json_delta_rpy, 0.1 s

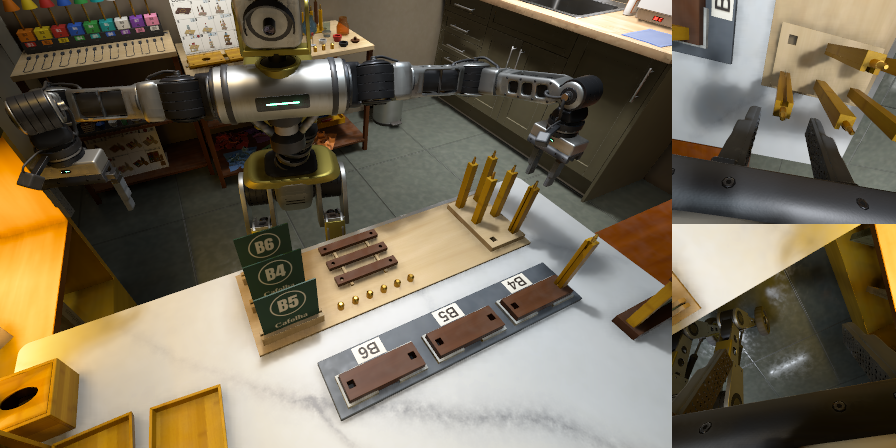R 249 -400 1032, 0 0 -100, 0 -100 0, 110. L 246 606 977, 1 0 -100, -96 -26 -1, 46. Base. Camera 854 4 1512, -70 10 -71, 16 99 -1

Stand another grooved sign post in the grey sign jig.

{"left": {"position": {"x": -0.1, "y": 0.0, "z": -2.6}}}
